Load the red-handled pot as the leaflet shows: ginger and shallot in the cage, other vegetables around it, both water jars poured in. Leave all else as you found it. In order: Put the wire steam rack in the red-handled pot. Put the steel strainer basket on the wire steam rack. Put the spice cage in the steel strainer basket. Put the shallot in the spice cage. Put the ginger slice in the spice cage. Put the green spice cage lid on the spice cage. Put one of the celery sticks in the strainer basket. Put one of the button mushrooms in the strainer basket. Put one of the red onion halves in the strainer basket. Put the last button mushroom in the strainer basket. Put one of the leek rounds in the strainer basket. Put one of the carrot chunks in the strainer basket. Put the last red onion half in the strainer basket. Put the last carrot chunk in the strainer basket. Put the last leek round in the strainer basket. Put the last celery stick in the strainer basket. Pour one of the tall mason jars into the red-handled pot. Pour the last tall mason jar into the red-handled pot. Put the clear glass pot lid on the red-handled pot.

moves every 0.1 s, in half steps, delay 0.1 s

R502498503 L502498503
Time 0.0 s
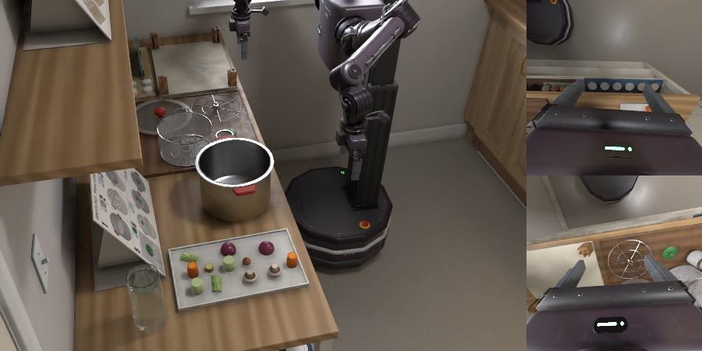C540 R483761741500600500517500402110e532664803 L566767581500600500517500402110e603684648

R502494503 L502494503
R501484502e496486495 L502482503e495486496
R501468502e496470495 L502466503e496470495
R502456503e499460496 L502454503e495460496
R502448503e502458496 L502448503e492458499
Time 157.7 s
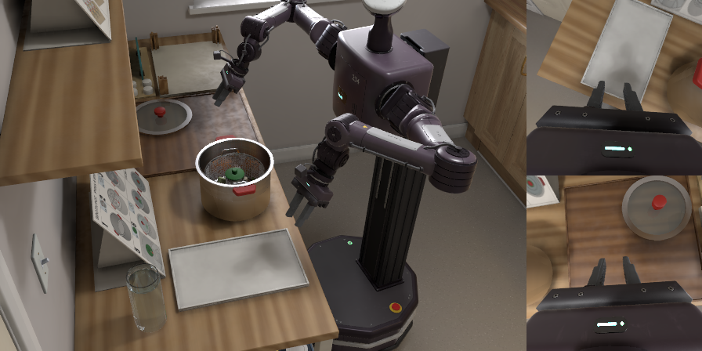C540 R459777678444582488479500598031e528722753 L525777533455585472447500585034e613710508

R405502478497502520540
R396502477497504522540
R393500476495504524540
R392500477495502524540e455476466
R392500477495502524539e452480461
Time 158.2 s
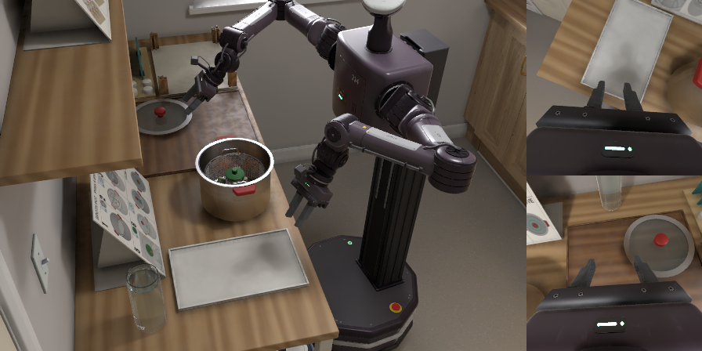C540 R430779672430570487482500598071e517716745 L524777533455585472447500585034e613710508

R392496477496504525500e450486455
R395500478495504524500e449492451
R393498476495502524500
R393498476496502525500e450516445
R399498477496502525500
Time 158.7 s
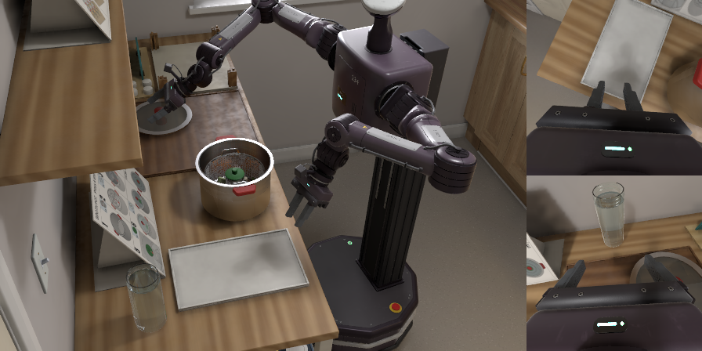C540 R400779665416553487485499599110e503715732 L524777533455585472447500585034e613710508

R407498481495502521500
R428496483496502518500
R453496490497502512500
R479496495 L503498500
R496496498500500503500
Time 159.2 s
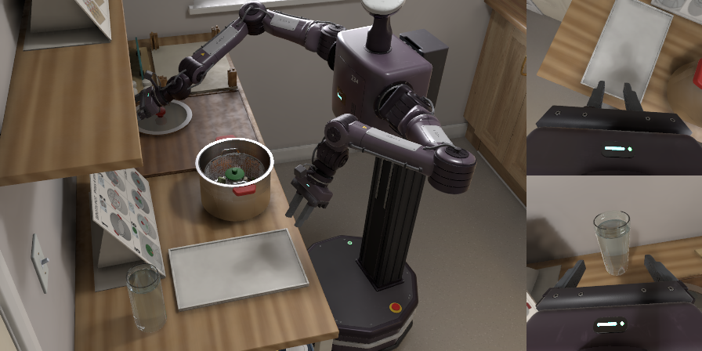C540 R383779661410541488487500599110e496718721 L524777533455585472447500585034e613710508

R503496500
hold
R501498502
hold
R501500502
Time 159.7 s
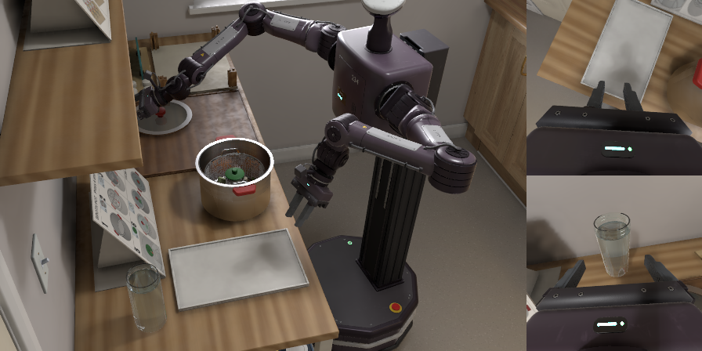C540 R382779661410541488487500599110e496718721 L524777533455585472447500585034e613710508

hold
R501498502
hold
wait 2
R483510497
R462520496
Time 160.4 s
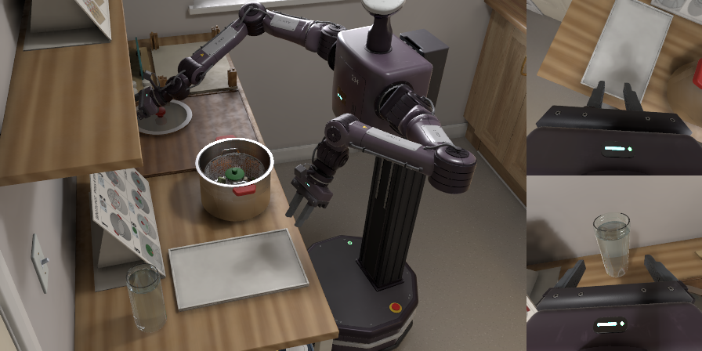C540 R382779661410541488487500599110e495719719 L524777533455585472447500585034e613710508

R447530492
R440532492
R439534490
R441532491
R452526493
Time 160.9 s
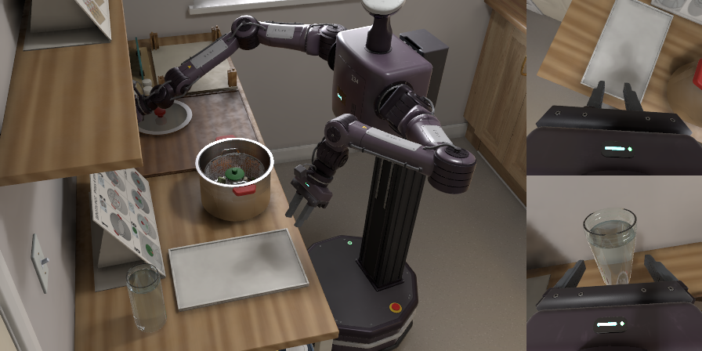C540 R365789659410541488486500599110e489729700 L524777533455585472447500585034e613710508

R468518496500500500460
R482508499500500500460
R494502499500500500460
R501498502
hold
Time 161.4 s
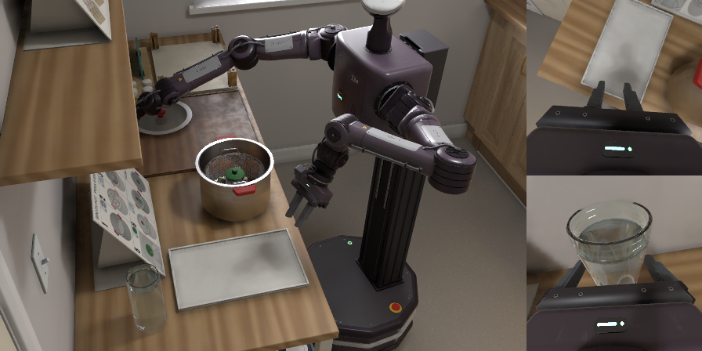C540 R358793658410541487486500599104e488735690 L524777533455585472447500585034e613710508

R506498501500500503460
R504498499501500502460
R504498499500500500490
R506498501500500500490
R504498499500500500490
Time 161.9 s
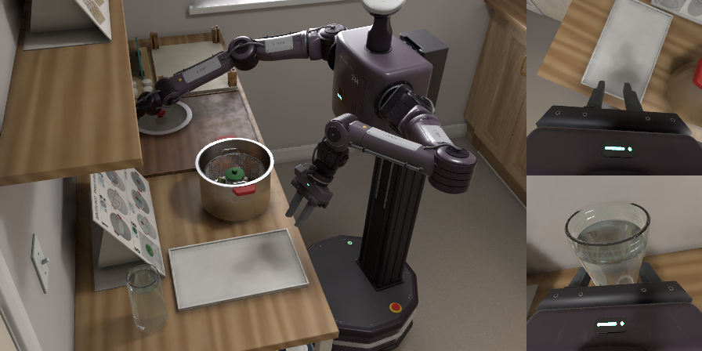C540 R358793658410541488487500599076e488735690 L524777533455585472447500585034e613710508

hold
hold
R504474499500498500500
R506446498499496498500
R512410496496496501500
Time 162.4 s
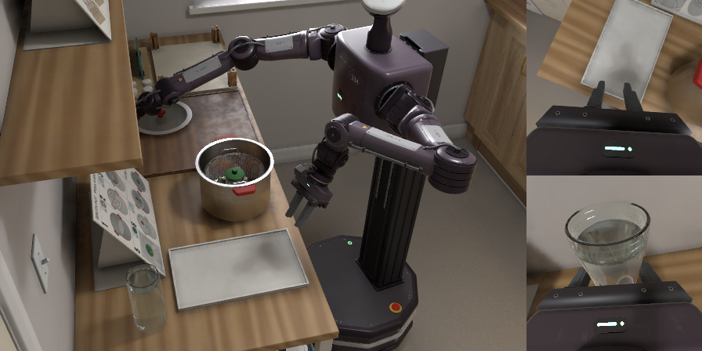C540 R358792657410542487485500599076e488732693 L524778533455585472447500585034e613710508

R526390491495494504500e501432546 Le494500499
R545390480494492502500
R558402468494492502500
R568424458496492501500
R575442453496492501500
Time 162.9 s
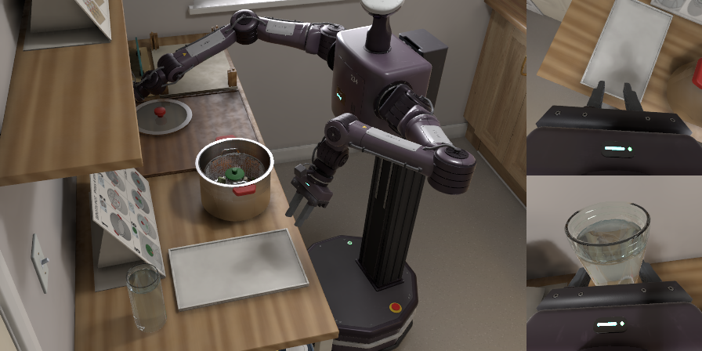C540 R369769652412542479479504598076e491715709 L524777533455585472447500585034e613710508

R582454450496494501500
R585460447496494501500
R585462447494494502500
R587464449494494502500e509486516
R587466449496492501500e507484510
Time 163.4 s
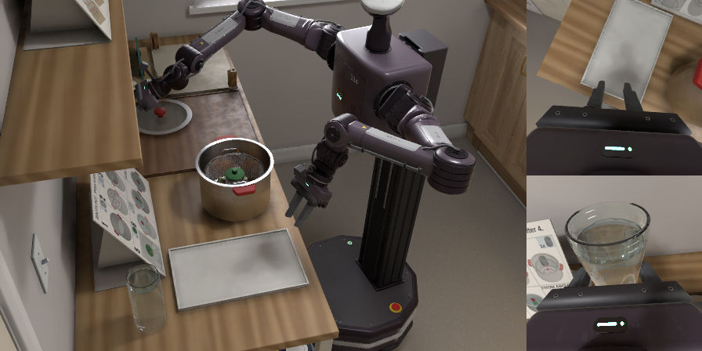C540 R391762639414543473473507596076e496710719 L524777533455585472447500585034e613710508

R585466447496492501500e505490506
R585466447494494502500e504488502
R585466447494494502500
R587466449496494501500
R588466448496494501500
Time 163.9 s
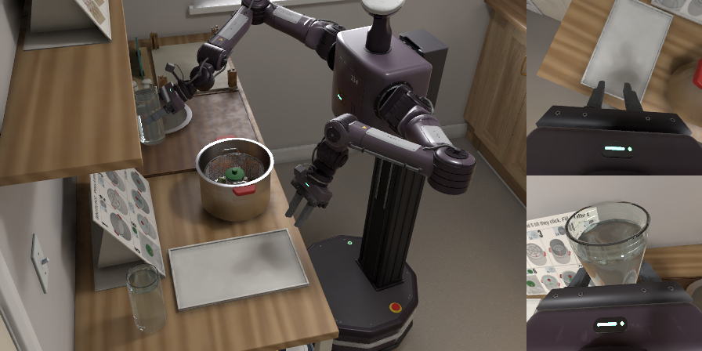C540 R414756625416543466467510594076e497707721 L524777533455585472447500585034e613710508

R585466447496494501500
R585468447496494501500
R588468448494494502500
R588468448494494502500e488480464
R587466449496494501500e488476457
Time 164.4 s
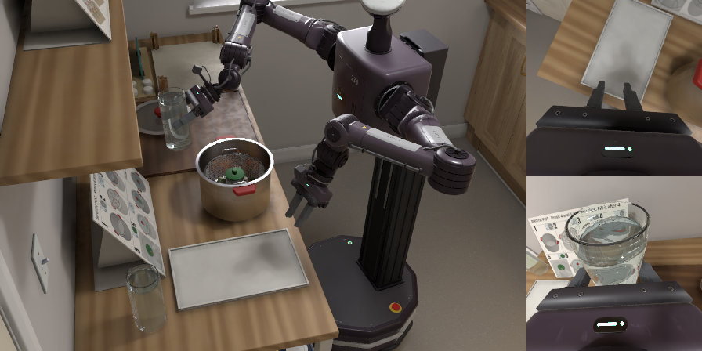C540 R438751611419543460461513591076e495704714 L524777533455585472447500585034e613710508

R587466449496494501500e486476443
R588470448494494499500e487476438
R588468448494494499500e489474431
R588468451496494501500e493472426
R588470451494494502500e505454419
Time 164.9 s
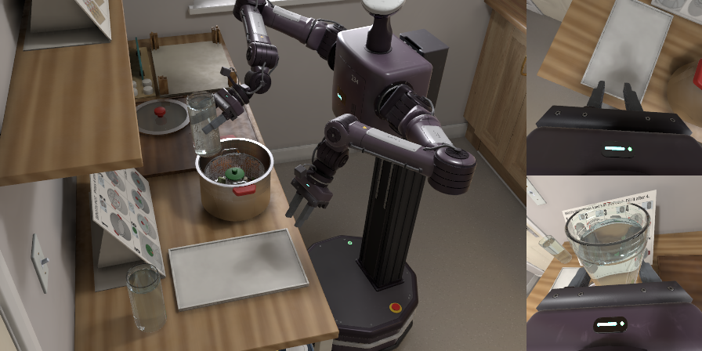C540 R461746597422543454456516588076e492697697 L524778533455585472447500585034e613710508

R589474450494492502500e524428413
R586480452496492501500e541416413
R580496457496494498500e547426419
R567512466496494498500e546446427
R541524482496494501500e535466450
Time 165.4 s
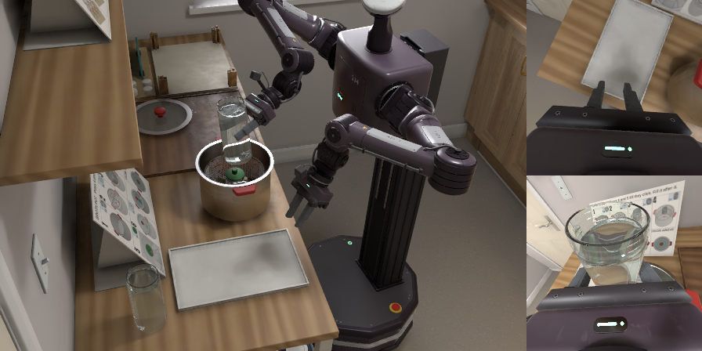C540 R484744584426542447451520585076e502678674 L525778533455585472447500585034e613710508

R518528497e522482469
R505516504e509494486
Re500498497
hold
hold
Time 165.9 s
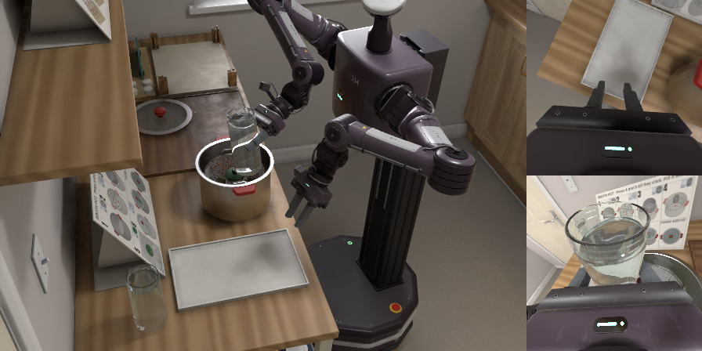C540 R487749582427541445449521583076e505676670 L524777533455585472447500585034e613710508

hold
hold
hold
R502494506
hold
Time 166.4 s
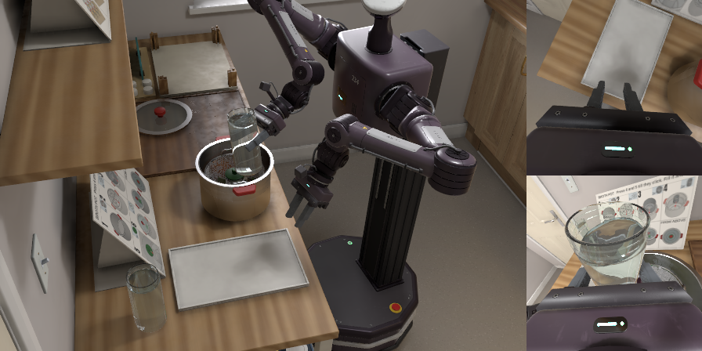C540 R487749582427541445449521583076e505676670 L524778533455585472447500585034e613710508

hold
hold
hold
hold
hold
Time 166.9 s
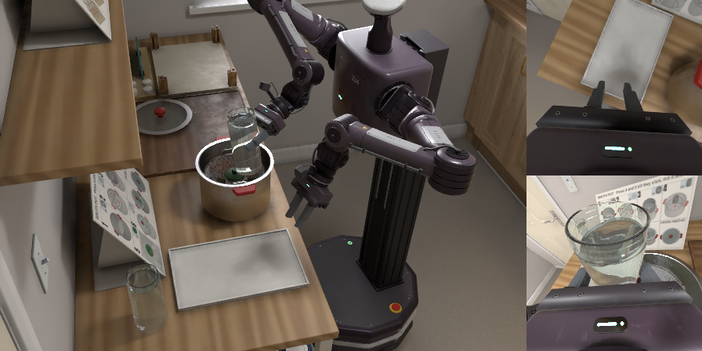C540 R487749582427541445449521583076e505676670 L524778533455585472447500585034e613710508

hold
R504492502491504494500
R504490499482508489500
R503492498478510487500
R503494498475512483500
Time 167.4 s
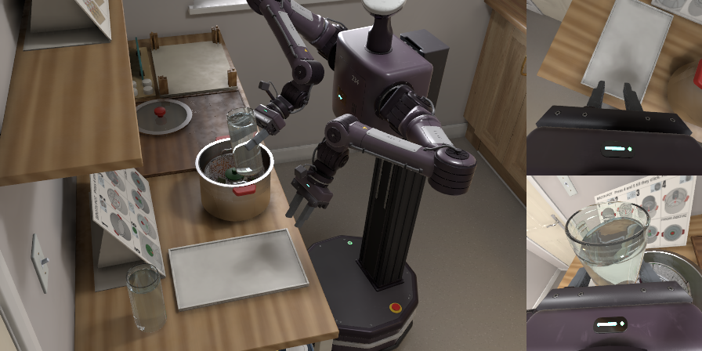C540 R487749581427541444454531583076e504677670 L524778533455585472447500585034e613710508

R502494499474514482500e493510498
R500496500474516482500
R501500502473514480500
R501502502473514480500
R500502503473514480500
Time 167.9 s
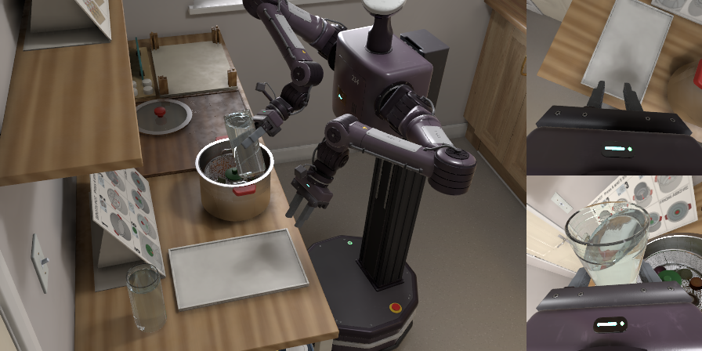C540 R487750580428541444473557577076e501681670 L524778533455585472447500585034e613710508

R500504500473514480500
R500510497473516480500e497510490
R502514496474514482500e510494480
R505516494475512483500e506500481
R505518494477512485500e495516484
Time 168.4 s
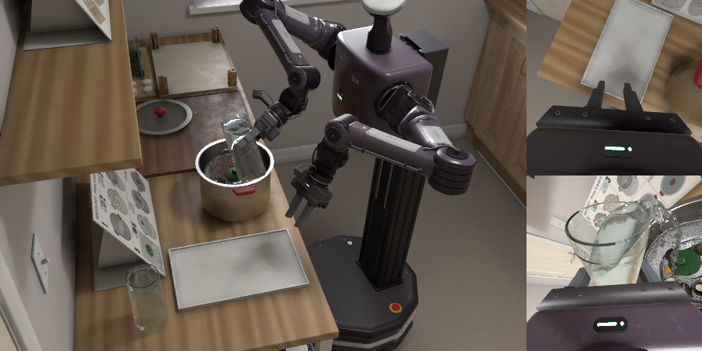C540 R486754578427541445495578563076e501683667 L524777533455585472447500585034e613710508

R502518496479510485500e492524486
R500516497483510487500e490522490
R500514497485508489500e492522489
R505512496485506489500e492518493
R503506498485508489500
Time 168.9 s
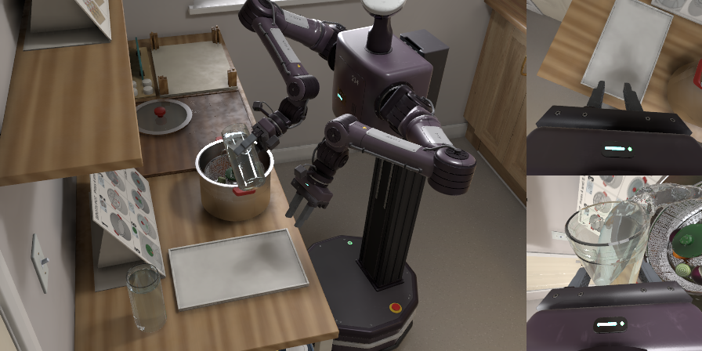C540 R485760576427541445511586549076e499688663 L524778533455585472447500585034e613710508

R502504499486508491500
R502502499486506491500
R502500499486506491500
R501496502487506492500
R500496503487506492500
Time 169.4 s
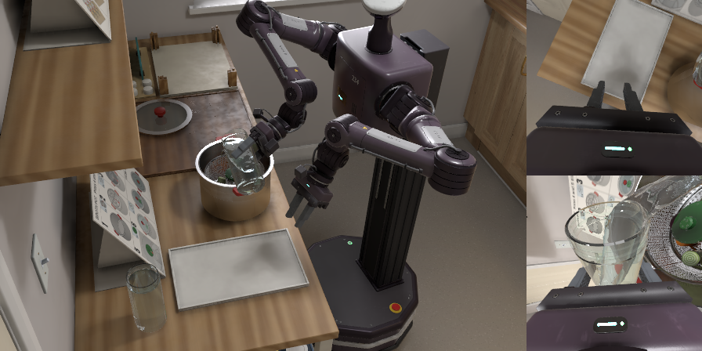C540 R485762575428541445523590537076e497692663 L524778533455585472447500585034e613710508

R500496503487506492500
R500496503486506491500
R501494504486506491500
R499494506487508492500
R499496506487508492500
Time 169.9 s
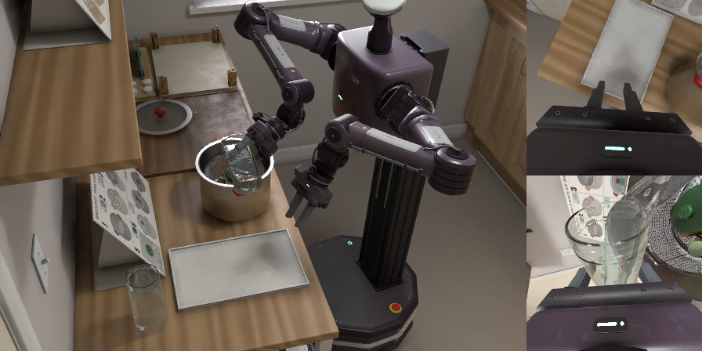C540 R484762575428541444532591525076e495694665 L524778533455585472447500585034e613710508

R499496506486506491500e496504508
R499496506486506491500
R498494507489506491500
R498496507487506489500
R498496507486508491500
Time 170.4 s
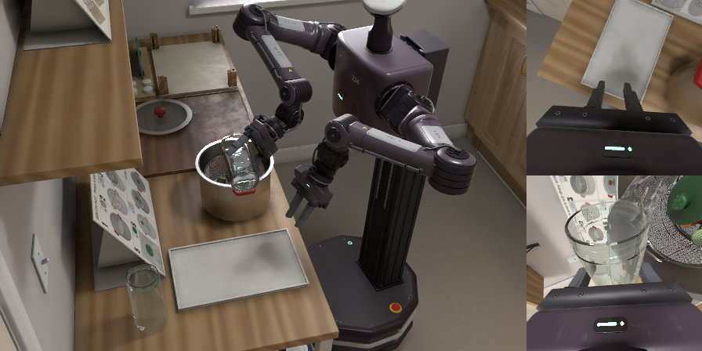C540 R483762575428541444542590512076e494696668 L524778533455585472447500585034e613710508

R499496508486508491500
R498492507486508491500
R497490510485508489500
R495490511485508489500
R495488511481508487500
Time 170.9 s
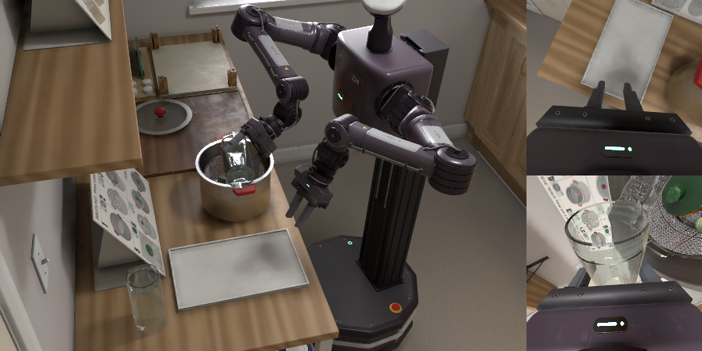C540 R481761577427541445551586496076e492699671 L524778533455585472447500585034e613710508

R495486511479510485500e496504518
R494486512479512485500
R495484511479512485500
R497486512481510487500
R497490512485508489500
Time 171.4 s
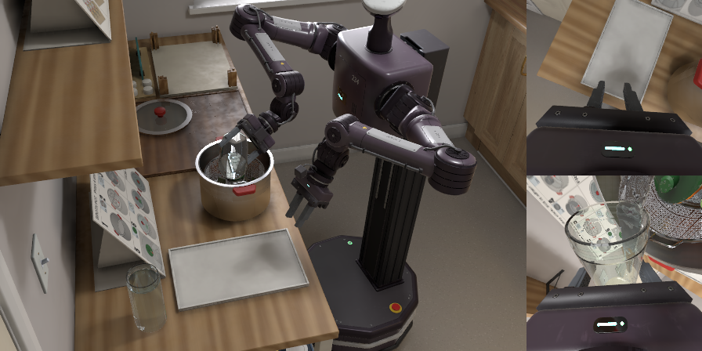C540 R479758579427540444561575475076e491701677 L524778533455585472447500585034e613710508

R499494508490504493500
R501494504496502498500
R502496503
hold
hold
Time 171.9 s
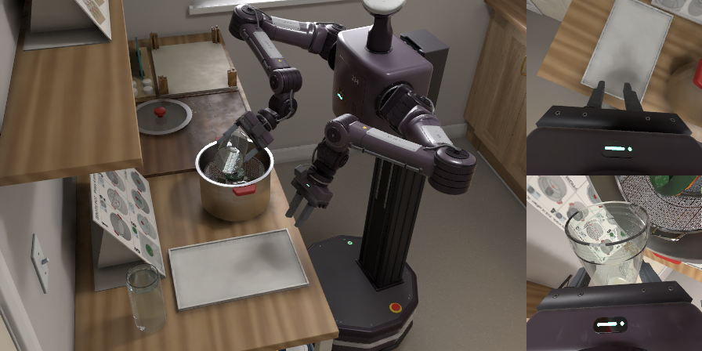C540 R478757580427541444563571469076e490702678 L524778533455585472447500585034e613710508

hold
hold
hold
hold
hold
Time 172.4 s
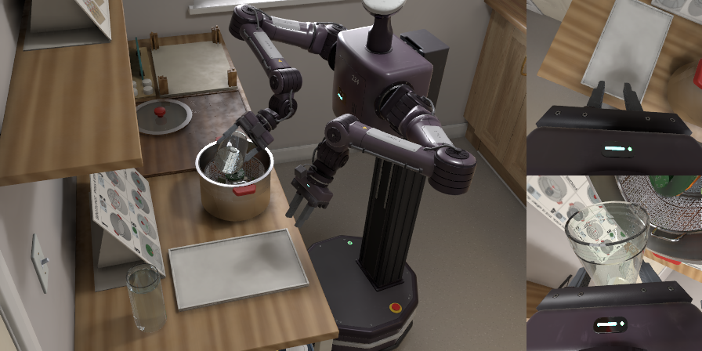C540 R478757580427541444563571469076e490702678 L524778533455585472447500585034e613710508

hold
hold
hold
R509496499514492512500
R515498494529484523500e511476475
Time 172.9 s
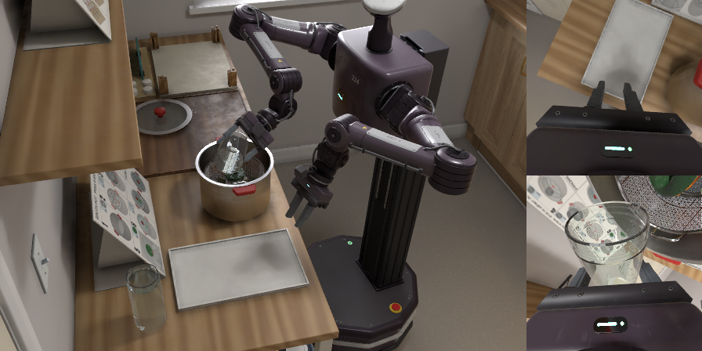C540 R478757580427541444563572471076e491701677 L524778533455585472447500585034e613710508

R519496491538480529500e515468469
R520494490541476532500e518468470
R519490491542476534500
R518484494544478533500
R518470494542478531500e533448474
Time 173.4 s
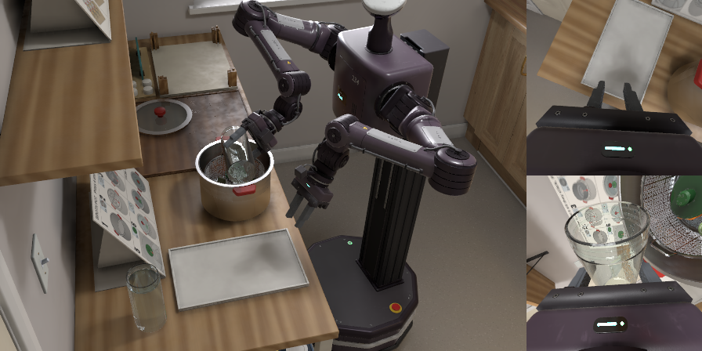C540 R483756576427541445540591514076e496692668 L524778533455585472447500585034e613710508

R515456494540480528500e543430484
R504440502533486521500e529448506
R488432514525494514500e509472533
R456448535521496509500e494490556
R429476552521498509500e486502569
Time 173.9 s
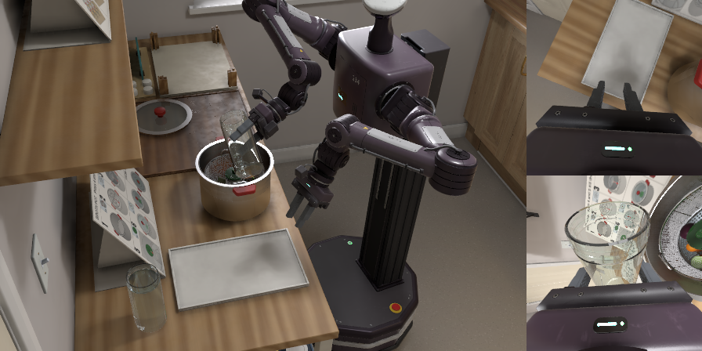C540 R482743577426544449517586549076e501680673 L525778533455585472447500585034e612710508

R415500560520498510500e483512575
R412516562519498509500e483520572
R413522564519498509500e485524571
R414522563519498509500e490524567
R413522564519498509500e495522561
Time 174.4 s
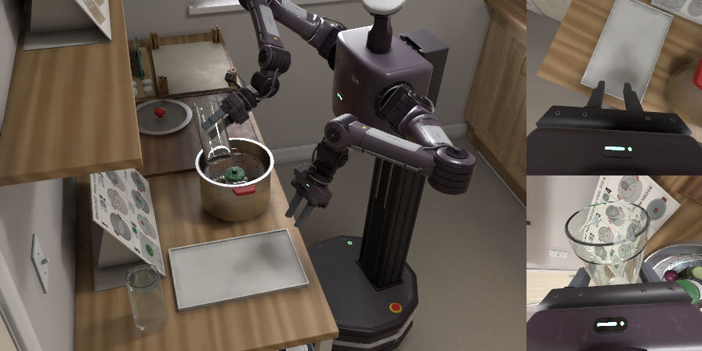C540 R458746593423547457509575565076e498685693 L524777533455585472447500585034e613710508

R413522564519498509500e497522554
R411522565519498509500e500520547
R410520563519498509500e499518540
R412520562519498509500e497526537
R413522561519498509500e492542536
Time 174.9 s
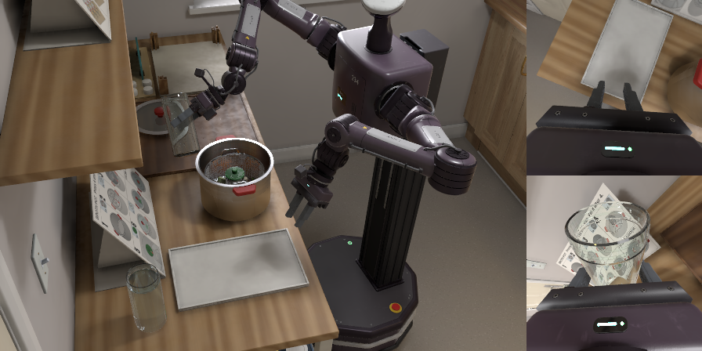C540 R433753609420548464502562578076e497690706 L524777533455585472447500585034e613710508

R412522562519498509500e489550533
R412520562519496509500e490548527
R413522564519496509500e493538518
R413520561519498509500e491538509
R415518560519498509500e488536501
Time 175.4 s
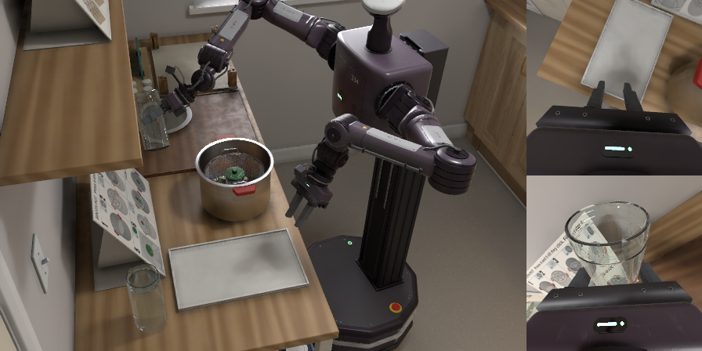C540 R407760626417548471496546589076e495702713 L524777533455585472447500585034e613710508

R414520558519498509500e489534495
R412520559517498510500e487530485
R412520559519498509500e485528476
R412518559520498510500e483532470
R415518557519498509500e479536461
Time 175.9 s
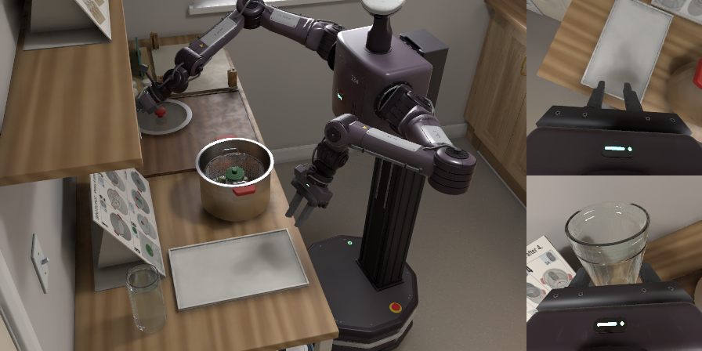C540 R382767643414547479492528596076e492710710 L524777533455585472447500585034e613710508

R420520553519498509500
R427520546517496510500
R441528538516496508500e482552449
R455536530515498507500
R476550518514500505500
